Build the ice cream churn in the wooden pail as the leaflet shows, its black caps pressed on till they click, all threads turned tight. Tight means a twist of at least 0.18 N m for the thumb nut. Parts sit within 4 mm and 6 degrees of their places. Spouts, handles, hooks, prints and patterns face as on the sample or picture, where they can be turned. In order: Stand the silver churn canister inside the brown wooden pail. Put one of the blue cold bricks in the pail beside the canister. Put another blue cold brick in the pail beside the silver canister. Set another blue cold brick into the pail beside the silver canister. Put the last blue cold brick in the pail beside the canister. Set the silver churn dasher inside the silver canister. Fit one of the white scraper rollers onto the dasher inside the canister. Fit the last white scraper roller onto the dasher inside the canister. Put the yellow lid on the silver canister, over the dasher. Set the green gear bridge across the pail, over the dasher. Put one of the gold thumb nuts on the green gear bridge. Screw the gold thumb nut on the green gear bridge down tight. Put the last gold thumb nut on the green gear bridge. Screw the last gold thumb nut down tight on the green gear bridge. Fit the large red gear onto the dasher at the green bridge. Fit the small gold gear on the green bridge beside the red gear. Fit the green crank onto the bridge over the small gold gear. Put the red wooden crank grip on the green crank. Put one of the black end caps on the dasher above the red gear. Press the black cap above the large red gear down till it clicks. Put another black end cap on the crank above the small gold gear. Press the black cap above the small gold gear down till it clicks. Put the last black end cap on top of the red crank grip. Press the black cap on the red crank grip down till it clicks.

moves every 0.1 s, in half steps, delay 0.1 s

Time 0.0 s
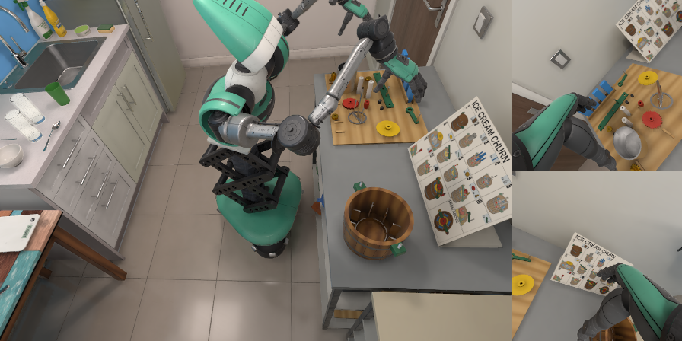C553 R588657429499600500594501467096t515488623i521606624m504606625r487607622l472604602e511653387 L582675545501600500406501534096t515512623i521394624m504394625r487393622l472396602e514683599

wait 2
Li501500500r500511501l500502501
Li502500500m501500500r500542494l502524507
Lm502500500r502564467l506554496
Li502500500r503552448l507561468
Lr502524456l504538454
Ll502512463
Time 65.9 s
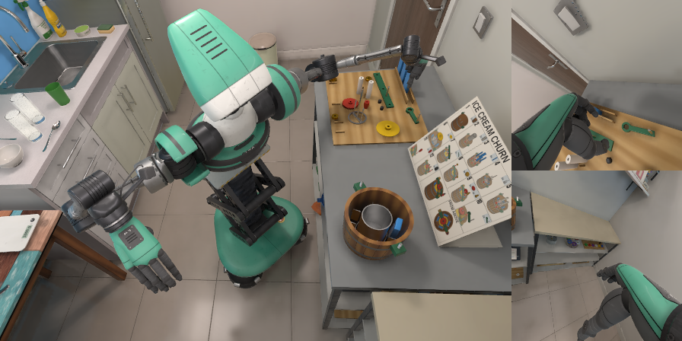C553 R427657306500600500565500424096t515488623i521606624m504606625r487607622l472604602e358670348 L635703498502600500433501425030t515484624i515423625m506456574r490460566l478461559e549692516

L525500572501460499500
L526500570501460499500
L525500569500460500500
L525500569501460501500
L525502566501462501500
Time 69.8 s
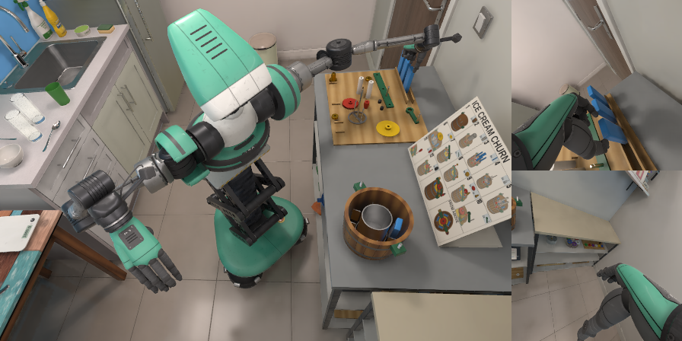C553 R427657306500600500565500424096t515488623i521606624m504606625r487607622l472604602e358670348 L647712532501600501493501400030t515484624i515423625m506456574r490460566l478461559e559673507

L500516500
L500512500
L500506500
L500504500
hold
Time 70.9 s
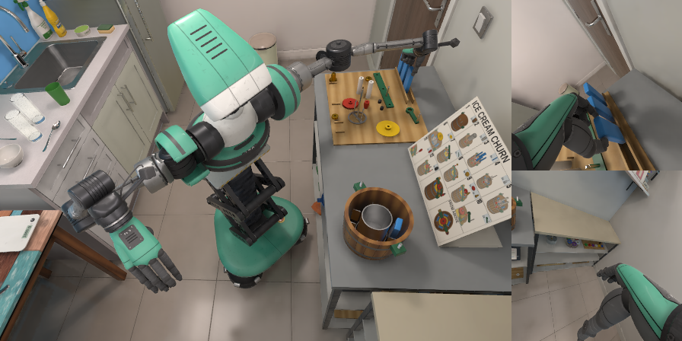C553 R427657306500600500565500424096t515488623i521606624m504606625r487607622l472604602e358670348 L648716532501600501493501400025t515481625i515426625m506456574r490460566l479461559e559674508

Lt501494499i501506499m500500499r500499499l501500499
Lt501489498i501511498m500500497r500500497l501500497
Lt501487497i501513497
Lt501487497i501514497m500500497r500500497
Lm500500497r500500497l501499498
Lm500500497l501499498
Lm500500497r500500497l500500498
Lt500487498m500500497r500500497l500500498
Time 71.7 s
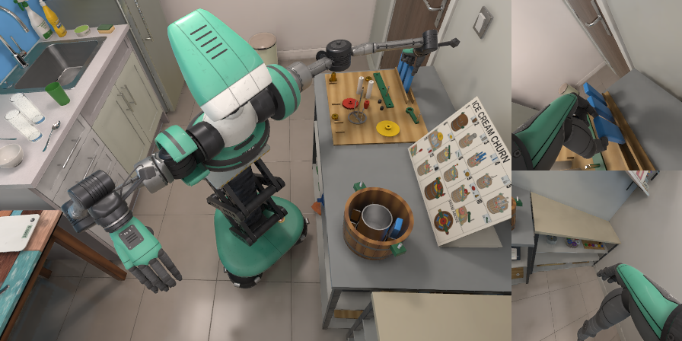C553 R427657306500600500565500424096t515488623i521606624m504606625r487607622l472604602e358670348 L648716532501600501493501400023t515480624i515427625m507456569r490460561l479460555e559674508

hold
L500496500m500500497r500499498l500499498
L500486500
L499468499500502500500
L494444486500506500500m500499498r500499499l500499499
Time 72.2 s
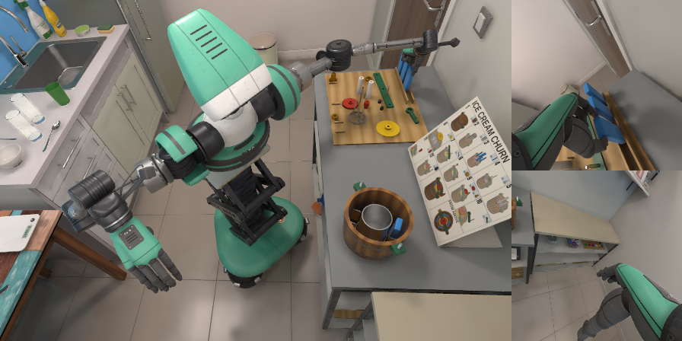C553 R427657306500600500565500424096t515488623i521606624m504606625r487607622l472604602e358670348 L648715532501600501493501400023t515480624i515427625m507456565r490460558l479459552e559673508

L485430469501510499500
L472438440501520499500e482534524
L459456416503530500500r499499499
L451470402503536500500
L449476397501538499500
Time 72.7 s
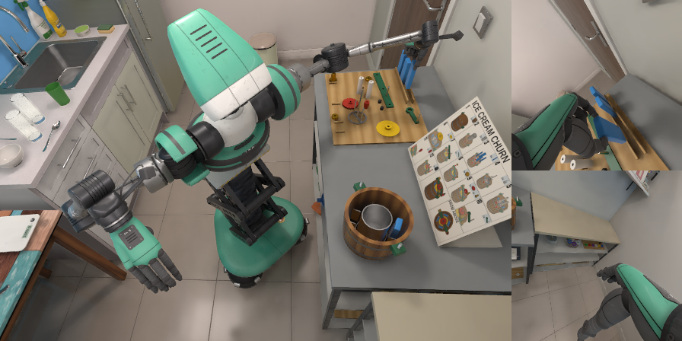C553 R427657306500600500565500424096t515488623i521606624m504606625r487607622l472604602e357669348 L643701521503600502480502402024t515480624i515427625m507455563r490459557l478458551e556679512

L449480395501538499500
L451480396503538500500e480502520
L449478397503536500500e482476524
L448478396501538501500e489462520
L449478395501538501500e497470509
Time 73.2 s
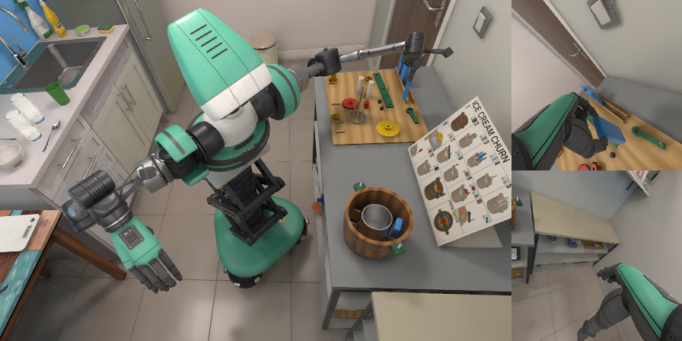C553 R427657306500600500565500424096t515488623i521606624m504606625r487607622l472604602e357669348 L631696496506600504450506413024t515480624i515427625m507455563r490458556l478458551e551684516

L451480393501538501500e503472503
L451480393500538500500e507472499
L451482393500538500500e513474490
L451480393501538499500e518478484
L451480393501538499500
